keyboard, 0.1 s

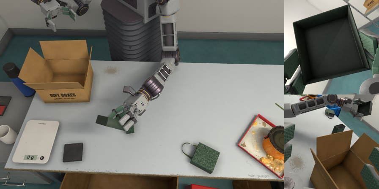R -397 647 901, 71 29 -64, -66 -4 -75, 112. L -104 715 365, -63 -2 -78, -61 64 47, 90. Camera 968, -1 82 57, 100 1 0

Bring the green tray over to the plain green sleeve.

R> d15 s17 i1 q2 j2 L> a4 w23 i1 e3 l3 x4
